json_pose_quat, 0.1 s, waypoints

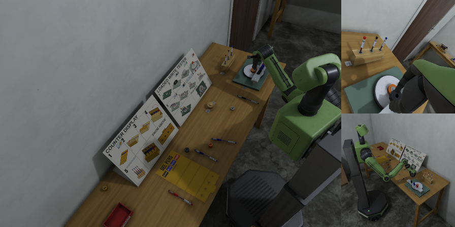R 572 -345 157, 0 0 -100, 76 -65 0, 13, tips 16 25 125, 15 63 126, 7 45 63, -10 43 56. Base. Camera -159 668 1294, 54 -26 -80, -57 -81 -11
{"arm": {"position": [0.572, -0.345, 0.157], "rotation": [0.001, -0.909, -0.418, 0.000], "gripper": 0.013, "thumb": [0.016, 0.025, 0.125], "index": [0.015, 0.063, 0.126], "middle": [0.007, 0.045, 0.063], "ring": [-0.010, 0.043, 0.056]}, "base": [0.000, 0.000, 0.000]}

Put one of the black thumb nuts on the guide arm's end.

{"arm": {"position": [0.571, -0.344, 0.159], "rotation": [0.000, -0.909, -0.417, 0.000], "gripper": 0.000, "thumb": [0.017, 0.038, 0.122], "index": [0.017, 0.051, 0.122], "ring": [-0.010, 0.042, 0.056]}, "base": [0.036, 0.001, 0.036]}
